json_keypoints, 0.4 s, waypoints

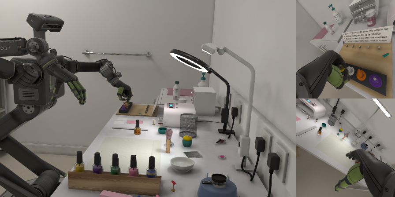R 342 -478 203, 0 0 -100, 100 0 0, 96, tips 15 -12 123, 21 106 124, 4 106 125, -13 107 122, -28 104 102. L 452 203 52, 13 -9 -99, -71 -71 -3, 0, tips 18 -35 106, 19 -54 108, 7 -43 70, -10 -41 62, -21 -39 57. Base. Camera 741 -1560 455, -9 97 -21, 100 9 3
{"right": {"points": [342.2, -477.9, 323.2, 284.2, -477.6, 203.2, 400.2, -477.6, 203.2], "thumb": [14.9, -12.0, 123.1], "index": [21.1, 105.6, 124.2], "middle": [3.9, 106.3, 125.3], "ring": [-12.5, 106.7, 121.6], "little": [-28.2, 104.4, 102.2]}, "left": {"points": [437.3, 213.1, 170.6, 445.3, 195.5, 51.7, 459.4, 209.7, 52.2], "thumb": [17.6, -35.3, 106.4], "index": [18.9, -53.9, 108.4], "middle": [6.6, -43.4, 70.4], "ring": [-10.1, -41.0, 62.2], "little": [-21.1, -39.3, 56.6]}, "base": [0.0, 0.0, 0.000]}

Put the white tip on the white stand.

{"right": {"points": [342.0, -477.5, 323.5, 283.9, -477.2, 203.5, 399.9, -477.2, 203.4]}, "left": {"points": [437.6, 213.2, 166.6, 445.3, 195.5, 47.7, 459.3, 209.8, 48.2], "thumb": [17.7, -36.6, 105.9], "index": [19.7, -50.6, 106.1], "middle": [6.6, -43.5, 70.6], "ring": [-10.5, -41.1, 61.4], "little": [-20.7, -39.2, 56.7]}, "base": [0.4, 0.1, -0.001]}
